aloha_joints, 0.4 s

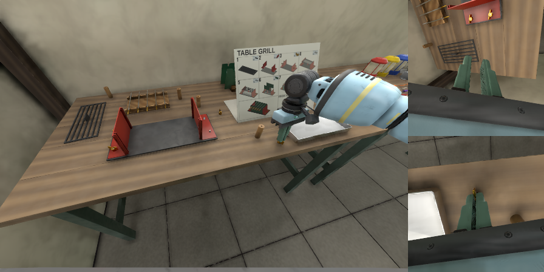R joints 121 41 -93 77 93 -96 14, 580 -305 28, -16 -6 -99, -38 93 0, 3. L joints 155 76 -79 117 -81 104 -58, 437 389 315, 46 1 -89, -87 17 -45, 16. Torso joints 343. Base. Head 0 47. Camera 215 0 424, 69 0 -73, 0 -100 0
[2.699, 1.320, -1.380, 2.042, -1.422, 1.816, -1.005, 0.15, 2.112, 0.715, -1.625, 1.340, 1.622, -1.673, 0.239, 0.03, 0.343, 0.000, 0.000, 0.000, 0.000, 0.813]

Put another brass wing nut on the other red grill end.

[2.689, 1.327, -1.387, 2.051, -1.427, 1.806, -1.004, 0.15, 2.171, 0.707, -1.618, 1.512, 1.748, -1.672, 0.808, 0.00, 0.348, 0.000, 0.000, 0.000, -0.002, 0.811]
